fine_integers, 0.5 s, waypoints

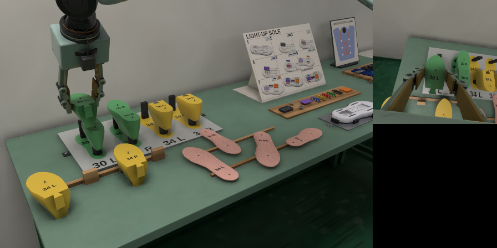R 779 -821 189, -3 -44 -90, -100 2 2, 67. Camera 1027 97 570, -49 -75 -45, -83 55 0
77931,-82066,18900,19451,-19751,4233,6681

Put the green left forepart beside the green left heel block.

75613,-91095,17735,19480,-19586,4801,5713
